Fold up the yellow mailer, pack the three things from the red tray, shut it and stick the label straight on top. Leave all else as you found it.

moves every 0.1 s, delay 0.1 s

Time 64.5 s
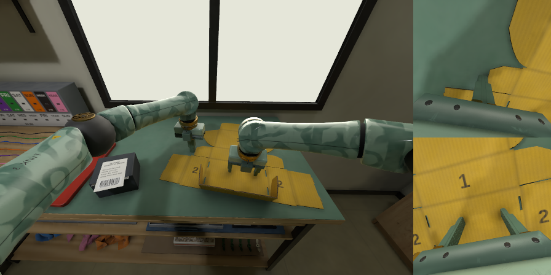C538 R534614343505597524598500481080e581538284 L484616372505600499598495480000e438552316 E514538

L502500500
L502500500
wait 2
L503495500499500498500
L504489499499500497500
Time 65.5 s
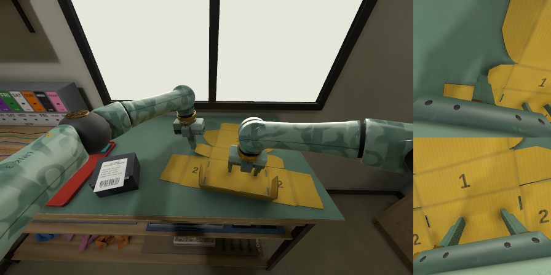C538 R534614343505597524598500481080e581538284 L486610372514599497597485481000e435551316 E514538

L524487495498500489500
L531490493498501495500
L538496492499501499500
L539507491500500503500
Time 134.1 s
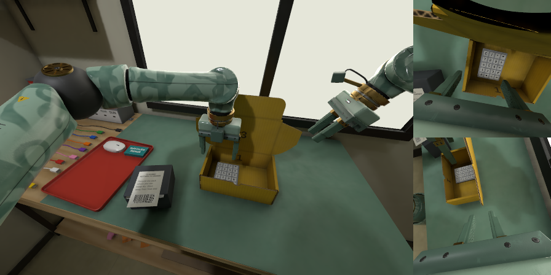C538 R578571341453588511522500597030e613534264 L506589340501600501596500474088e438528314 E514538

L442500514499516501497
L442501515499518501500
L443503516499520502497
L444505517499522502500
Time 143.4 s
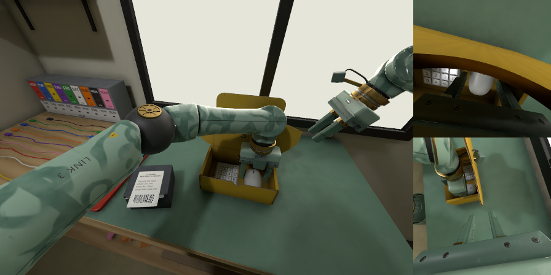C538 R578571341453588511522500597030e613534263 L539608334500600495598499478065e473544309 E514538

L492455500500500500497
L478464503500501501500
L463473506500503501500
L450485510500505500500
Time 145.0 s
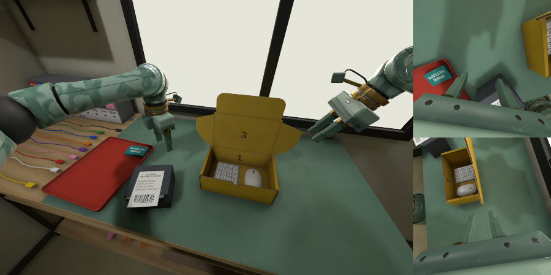C538 R578571341453588511523500597030e613534264 L460592354500600497561498421062e407538308 E514538

L456510519501532499500
L457510519501531499500
L457510519501532499500
L456510519502532499500
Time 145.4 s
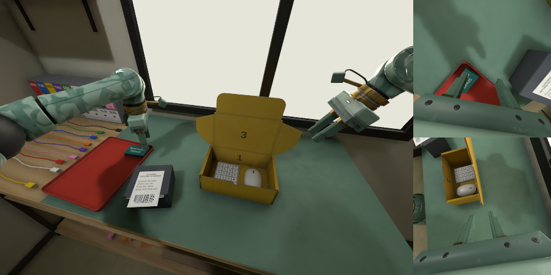C538 R578571341453588511523500597030e613534263 L440596363500600498518498402062e400545305 E514538

L459509518502529500500
L474505511501519500500
hold
hold
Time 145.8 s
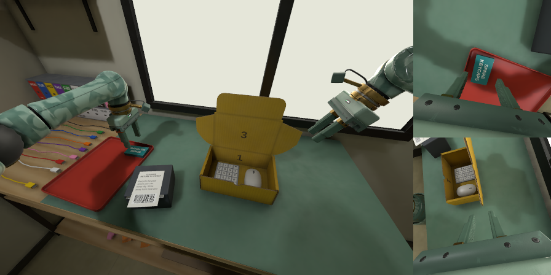C538 R579571341453588511523500597030e613534263 L426600368501600498483498401062e398549303 E514538

L501499500
hold
L500501500
L500513499e498502498
L500525498
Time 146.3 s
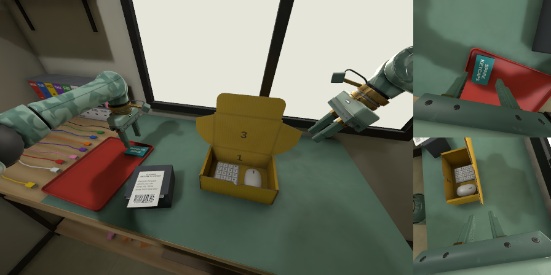C538 R578571341453588511523500597030e613534263 L426600369500600499483499401062e398550303 E514538

L500529498
L500525498
L500518499
L500511500
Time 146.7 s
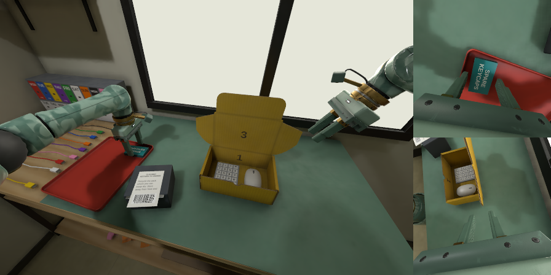C538 R578571340453588511522500597030e613534263 L426611368500600499483499401062e397553302 E514538

hold
hold
hold
L500499499501500500497
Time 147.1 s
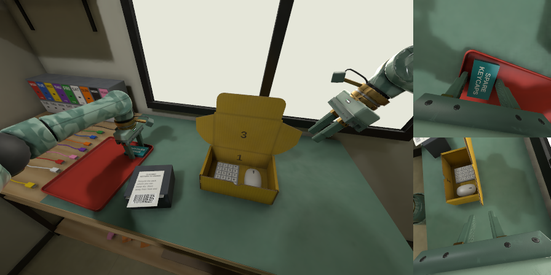C538 R578571341453588511523500597030e613534263 L426614368500600499483499401062e398555302 E514538

hold
hold
L500499500500500500497
hold
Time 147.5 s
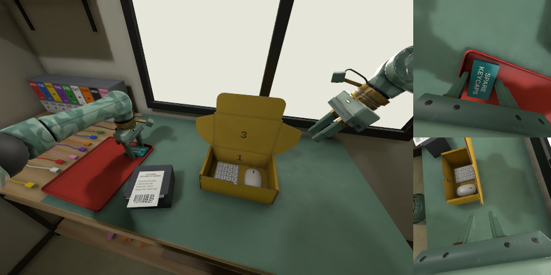C538 R578571341453588511523500597030e613534263 L426614368500600500483500401056e397555302 E514538

L500499499500500500497
hold
L500500499500500500497
L500500500
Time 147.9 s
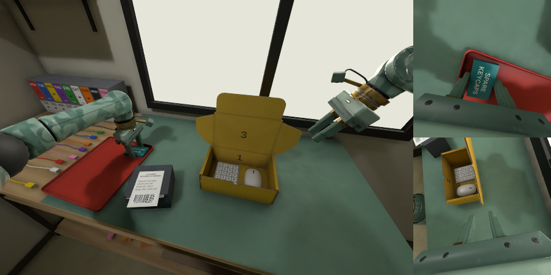C538 R578571341453588511522500597030e613534263 L426614368500600499483499401050e397555302 E514538

L500499500500500500497
hold
hold
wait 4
L499499498
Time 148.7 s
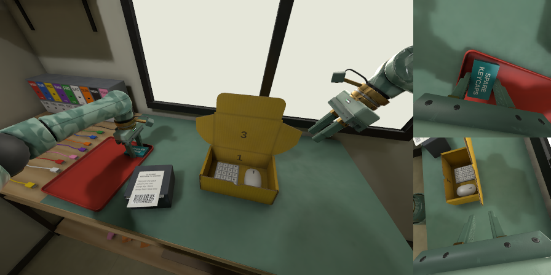C538 R578571341453588511522500597030e613534263 L426614368500600499483499401049e398555302 E514538

hold
hold
hold
L500484500
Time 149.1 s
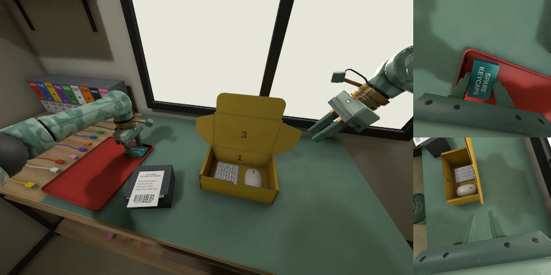C538 R578571341453588511522500597030e613534263 L426614368500600499483499401049e397555302 E514538

L500468499
L501463498500498500500
L504467497500496500500
L510472495499492500500
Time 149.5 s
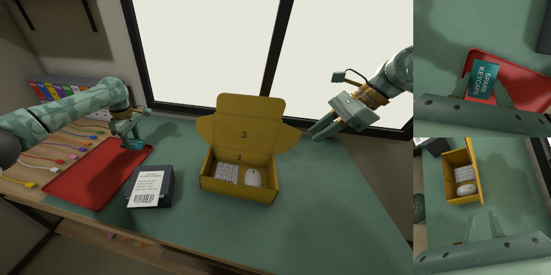C538 R578571341453588511522500597030e613534264 L426602368500600500485500401049e396550302 E514538

L516477492499487500500
L523484489500481500500
L528489486500475500500
L532493484500472500500
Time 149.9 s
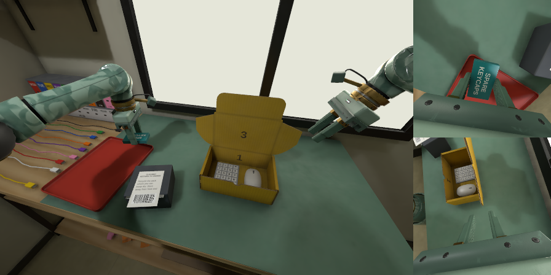C538 R578571341453588511522500597030e613534263 L435593364501600500509500400049e397545303 E514538

L535494483499470500500
L536494483499469500500
L536494484500469500500
L535495483500470500500
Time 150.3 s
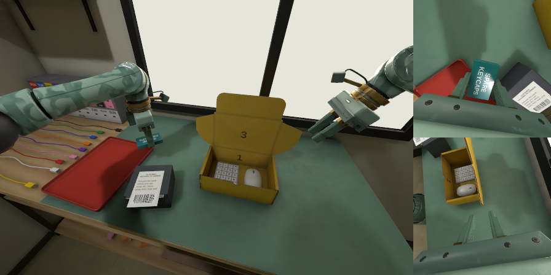C538 R578571341453588511522500597030e613534263 L450591357500600500551500414049e400541304 E514538

L535495483499470500500
L537495484500472499500
L538495484500474499500
L540496484500477500500
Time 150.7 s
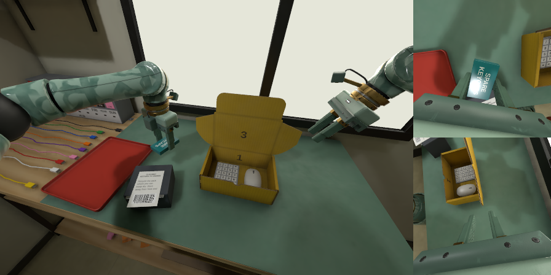C538 R578571341453588511522500597030e613534263 L466589350501600500583500444049e406536308 E514538

L544497486500481500500
L547498487500486500500
L550499487499489499500
L552499488500492499500
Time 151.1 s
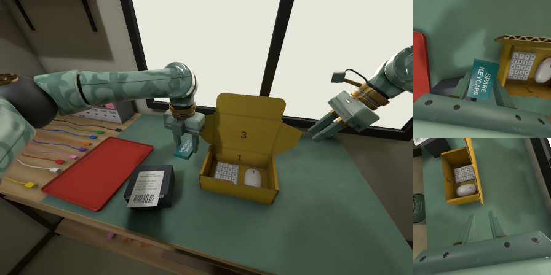C538 R578571341453588511522500597030e613534263 L486588345500600500595500468049e419532312 E514538

L553500488500494500500
L551502489500496500500
L546504490500496499500
L532510493
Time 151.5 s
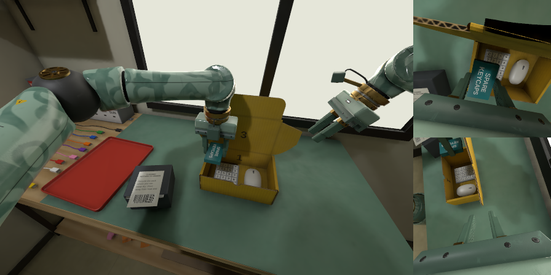C538 R578571341453588511523500597030e613534263 L509589340500600500597500476049e439530315 E514538

L519517495
L510524497
L505528499
L501530499
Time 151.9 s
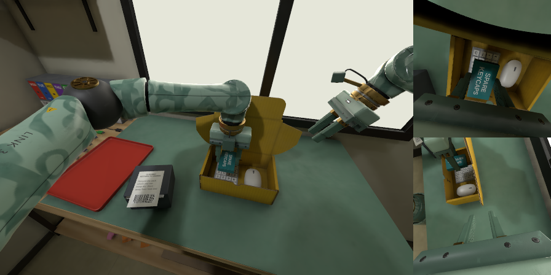C538 R578571341453588511522500597030e613534263 L517597338501600500597499478049e448534315 E514538

L500529499
L499524500
L500517500
L500508499
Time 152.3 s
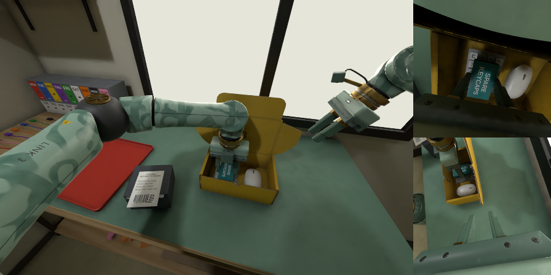C538 R578571341453588511522500597030e613534263 L517609338501600500597499477049e449542315 E514538

hold
hold
L499500499500499500510
hold
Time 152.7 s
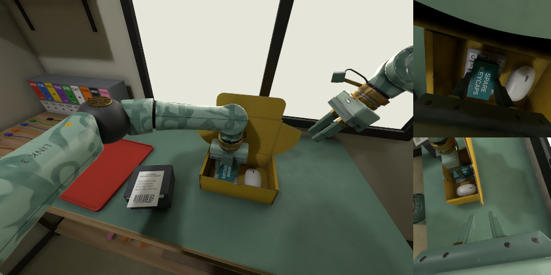C538 R578571341453588511523500597030e613534263 L517611338501600500597499478052e449543316 E514538

L500499500
hold
hold
hold
L500489499
